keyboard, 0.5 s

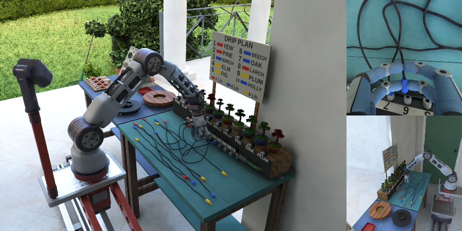R 154 871 1390, 13 97 -21, -51 24 83, 0, tips 19 -8 131, 18 5 131, -18 11 130, -18 -11 130. Base. Camera 915, 0 46 89, 100 0 0

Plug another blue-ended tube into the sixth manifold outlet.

> d8 f10 w7
